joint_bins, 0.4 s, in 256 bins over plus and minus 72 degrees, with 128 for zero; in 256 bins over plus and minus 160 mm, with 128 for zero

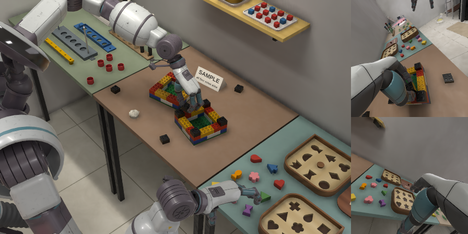R joints 38 31 34 133 38 -90 4, 598 -497 187, 37 -4 -93, 92 -11 38, 119, tips 21 -14 152, 30 130 154, 6 130 154. L joints 138 39 -120 100 113 -37 -21, 747 58 106, -1 4 -100, -36 93 4, 26, tips 22 -35 153, 30 -81 155, 6 -81 154. Torso joints 378. Base. Camera 95 -1106 1281, 34 65 -68, 89 -46 -1

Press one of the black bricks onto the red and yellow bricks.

128 128 128 128 128 128 128 255 128 128 128 128 128 128 128 128 128 127 141 127 126 130 125 118 24 128 128 128 128 128 128 128 128 128 128 128 128 128
